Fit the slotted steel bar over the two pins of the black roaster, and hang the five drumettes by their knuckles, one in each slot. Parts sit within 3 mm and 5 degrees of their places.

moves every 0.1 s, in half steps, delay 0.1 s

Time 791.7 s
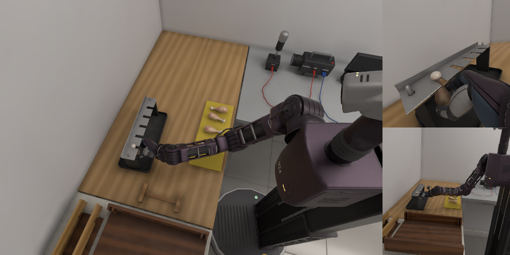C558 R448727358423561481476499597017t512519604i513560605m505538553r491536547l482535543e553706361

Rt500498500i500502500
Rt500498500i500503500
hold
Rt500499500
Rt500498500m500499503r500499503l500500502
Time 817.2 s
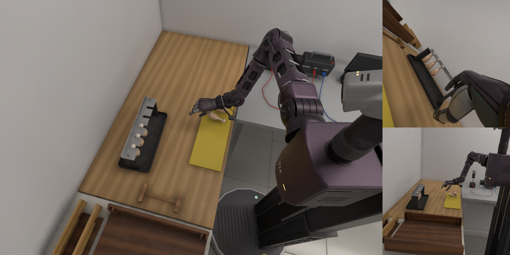C558 R514718402445583510419450470030t513510604i513569605m506536563r492534555l482532550e585637425

R571502524558448493500
R576506526557448491500
R582520528555450491500e505470496
R583534530551454491500
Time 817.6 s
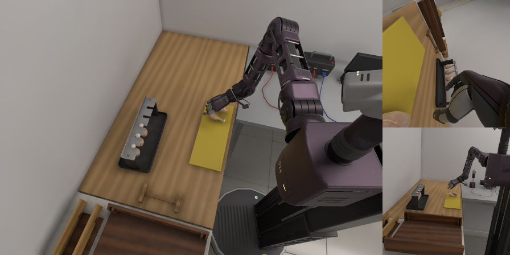C558 R528718407444580522434473430030t513510604i513569605m506536563r492534555l482532550e585625424

R554542520536466493500
R522540506524478494500
R501526497512490497500
R498510496
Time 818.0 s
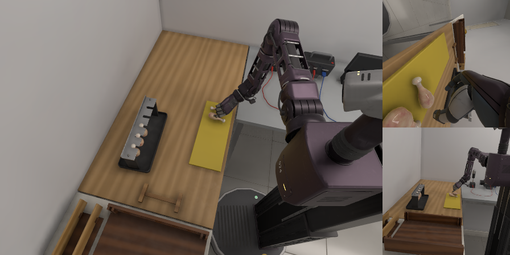C558 R540727412441575529456500410030t513510604i513569605m506536563r492534555l482532550e586626424

hold
hold
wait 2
R497498497
hold
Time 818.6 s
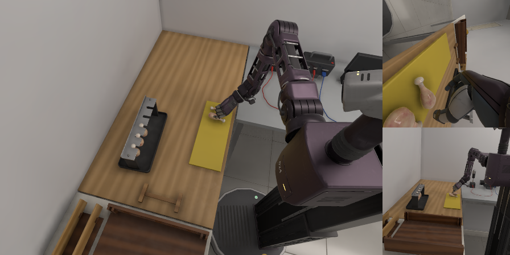C558 R540727412441575529456500410030t513510604i513569605m506536563r492534555l482532550e586627424

hold
R499500498
hold
R497502499t500502500i500498500
R490516502501500502500t500507500i500494500m500500499r500500499l500500499
R483532507t500501500i500499500m500501500r500500501l500501500
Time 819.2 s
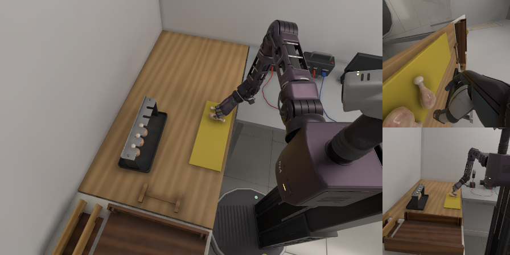C558 R539728412441575529456500410029t513511604i513568605m506536563r492534555l482532550e586627424

R483538507501498502500r500500501
R488538503l500500501
R496532500
R499526498r500500499
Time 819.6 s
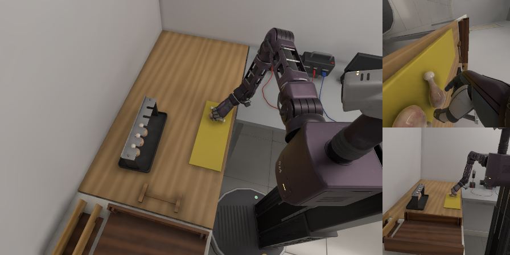C558 R536736414440574529457500410028t512512604i513567605m506537562r492534556l482533550e586636425

hold
R499504498
hold
Rt500505500i500495500
hold
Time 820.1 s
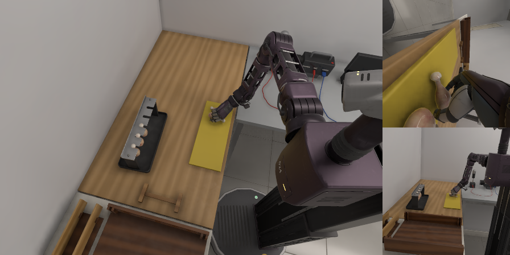C558 R536738414440574529456500410028t512511604i513567605m506537563r492534555l482533550e586639425

Rt500505500
Rt500504500i500496500
Rt500504500i500496500
Rt500504500i500496500
Rt500501500i500499500
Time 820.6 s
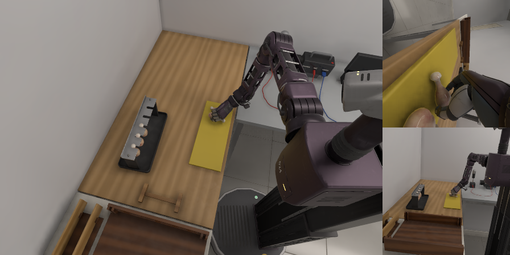C558 R536738414440574529456500410019t512517605i513561605m506537563r492534555l482533550e586639425

Rt501505499i501495499m500499499r500500499l501500499
Rt501509498i501492498m500500497r500500497l501500498
hold
Rt500509498i500491498m500500497l501500498
Rm500500497r500500498l501500498
Rr500500498
Rm500500497r500500498l500500498
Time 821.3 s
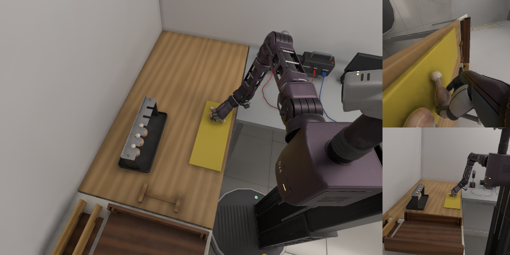C558 R536738414440574529456500410017t513519604i512560605m506537559r492534552l483533547e586639425

hold
R499486498i502492499m500500498r500500498l500500498
R499462498m500500498r500500498
R497442497496504502500
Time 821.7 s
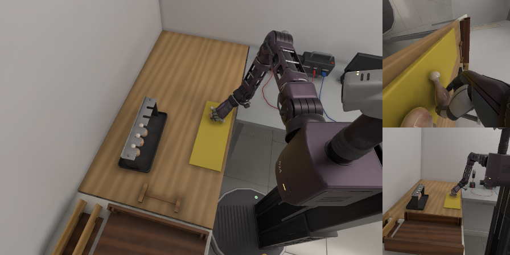C558 R536736414440574529456500410017t513519604i513560605m506537555r492533550l482533545e586639425

R492432492490510502500
R473430488476522506500m500501498r500501499l500501499
R443434479459536511500
R425444472448546516500
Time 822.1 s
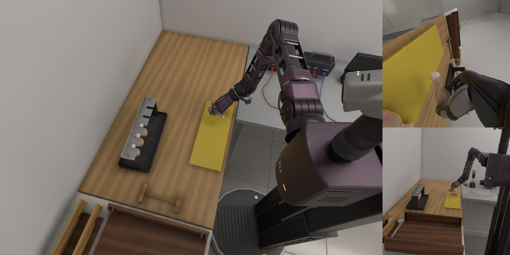C558 R532723412441576527446488417017t513519604i513560605m506538553r492534548l482533544e586627424

R425456473445548515500
R432470475443548514500r499501499l500501499
R434480474440546513500
R436490473442546512500
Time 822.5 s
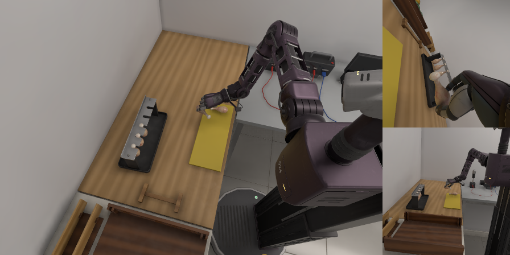C558 R517714407441579515426453452017t512519604i513560605m506538553r492535548l482534543e586629425

R439496474441546510500
R440500476439546511500
R442504477441544510500
R442506477440544508500
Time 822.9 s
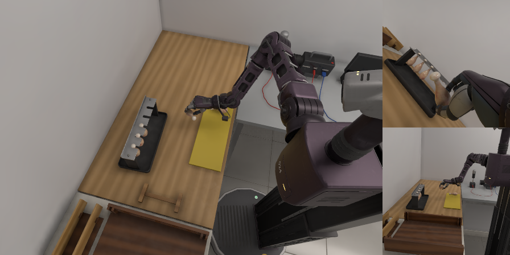C558 R504714402437578501422437503017t512519604i513560605m506538553r491535547l482535543e585641425

R442508477440544506500
R440512478441546504500
R439514480441546504500
R437518481441546504500
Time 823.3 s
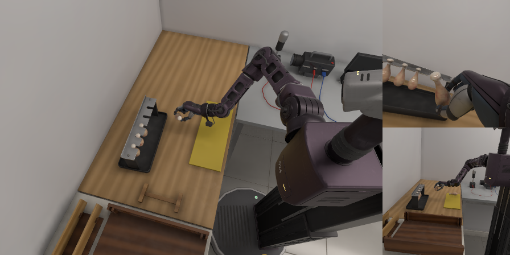C558 R491716397432573489434447553017t512519604i513560605m506538553r491535547l482535543e581656423

R436524482440546502500
R428528485442544501500e450568460
R419532489444544500500e440566452
R425530493452538499500t502508499r500501499e443554453
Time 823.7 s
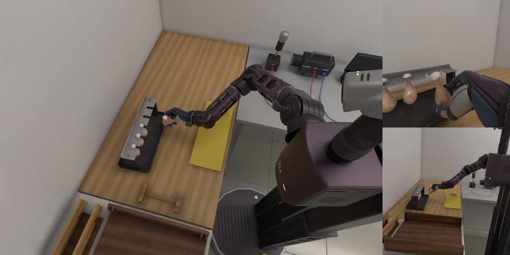C558 R477721394426565481459478588017t512519604i513560605m506538553r491535547l482535543e572671416

R445522498466528497500
R468510503482516499500
R490502502494508501500
hold
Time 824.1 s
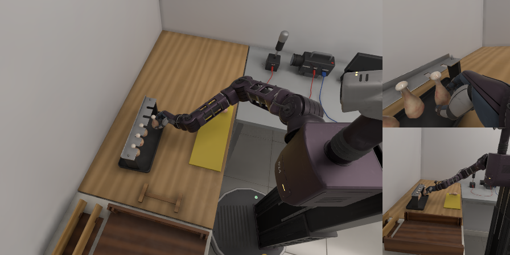C558 R466725394424561481475499597017t513519604i513560605m506538553r491536547l482535543e563680408

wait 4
R502498499
hold
hold
hold
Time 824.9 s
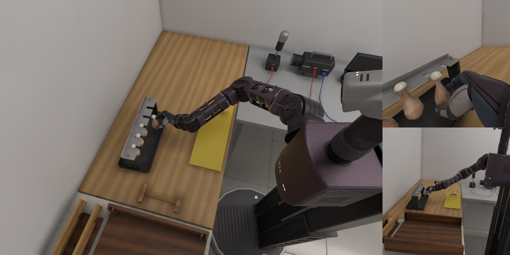C558 R466725394423561481476499597017t513519605i513560605m506538553r491536547l482535543e563680407

R486500502502496499500
R470500506504494500500
R464500507
R467500505
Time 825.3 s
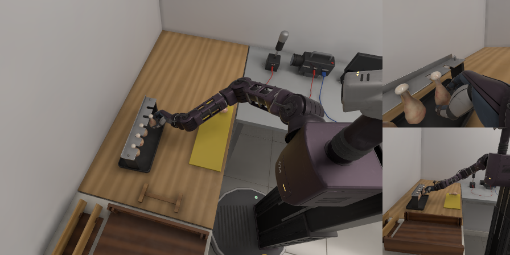C558 R462726395424562480473498596017t513519605i513560605m506538553r491536547l482535543e561680407

R474500505
R479500502
hold
R497498499
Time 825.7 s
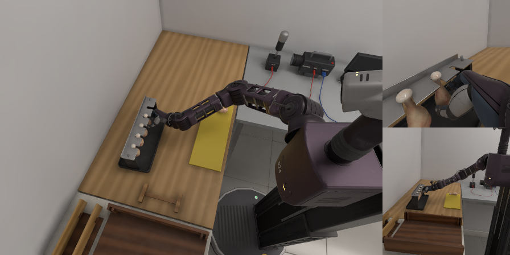C558 R456726396424562480473497596017t513519605i513560605m506538553r491536547l482535543e557681404

R501500497
hold
Rt500508498
R501502497500502500500
R499504498499502498500t499506499i500493499
R499504498499502498500t500502500i500498500
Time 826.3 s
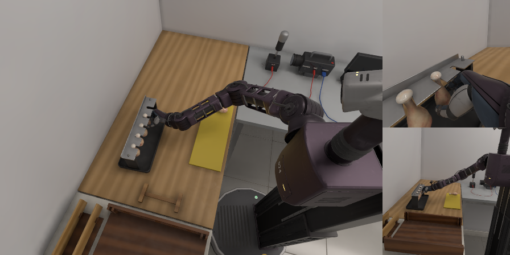C558 R456726396424562481474498596017t513519604i513560605m506538553r491536547l482535543e557682403

Rt500499500i500501500
Rt500497500i500503500
Rt500497500i500503500
hold
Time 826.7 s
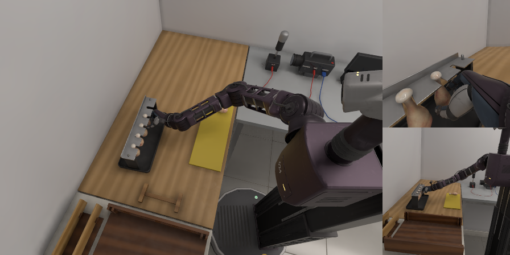C558 R456727396424562481475498597019t513518605i513561605m506538553r491536547l482535543e556682403

R501498497t500498500m500499503r500499502l500500501
Rm500499506r500499503l500499503
Rm500498506r500499506l501498504
Rm500499506r500499505l501499504
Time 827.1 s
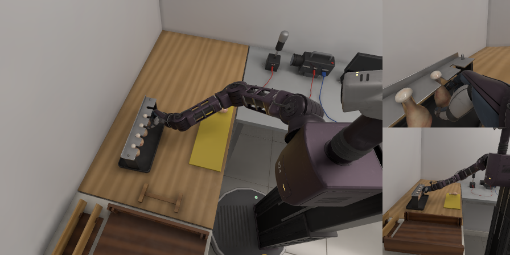C558 R456727396424562481475498597023t513515605i513563605m506537557r491535549l482534544e556682403

Rm500500504r500500503l500500503
Rr500500502l500500502
Rm500501502r500500502
R506498499l500500501
R526498504l500500501
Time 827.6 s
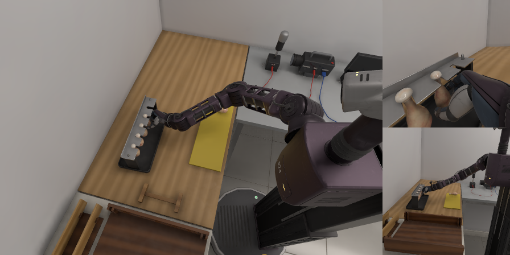C558 R456727396424562481475498597023t513515605i513563605m506537562r491534554l482533548e556682403

R545498509r500500501e534484529
R558498512504498500500e541478535
R569498514511492500500t500495500i500505500l501500501e553478536
R584484514528480499500
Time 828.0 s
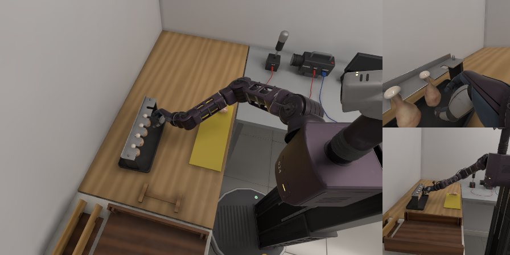C558 R464727398424562482474497597023t513515605i513563605m506537562r492534555l482533549e562679408

R599470512546470495500t500496500
R601464511557462495500
R595466509560456494500
R585470511560454492500
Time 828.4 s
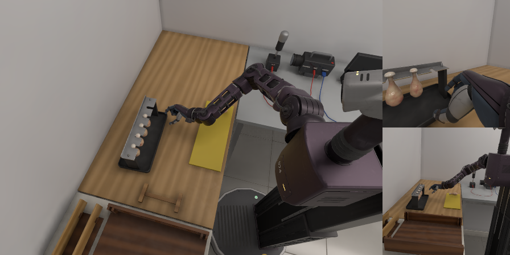C558 R483722401429569486456471585030t513510605i513568605m506537562r492534555l482533550e576668418

R578474514561452491500
R573478517560450492500
R571480517557450491500
R569482518555450491500
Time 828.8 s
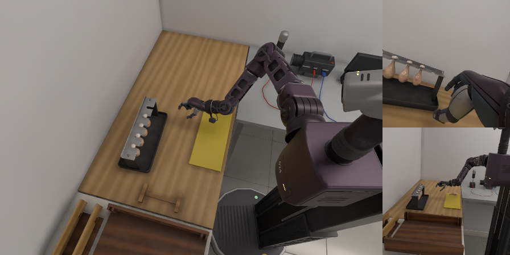C558 R501717405436577495430445546030t513510605i513568605m506537562r492534555l482533550e583649424

R569482518557448491500
R569484518555448491500
R567484519552448490500
R568488521551446491500
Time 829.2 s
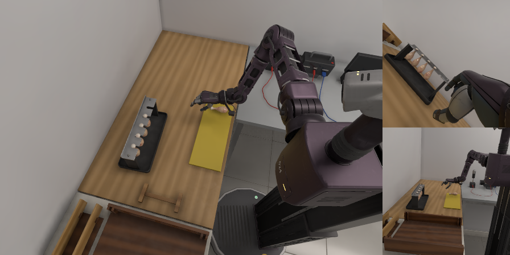C558 R516713410441581505419442493030t513510605i513568605m506537562r492534555l482533550e585632425

R570490522551444493500
R575496522550444496500
R580502524550442496500
R581512526549442496500
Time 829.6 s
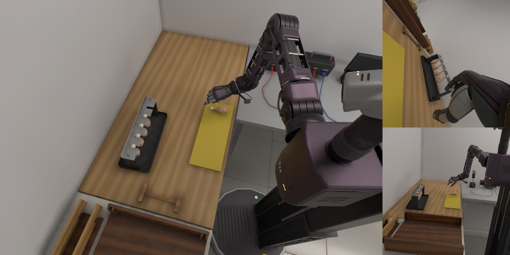C558 R531711415442580513430458442030t513510605i513568605m506537562r492534555l482533550e583620423

R585526526549442498500
R584550527546446500500
R578568525541450500500
R548564514530462500500
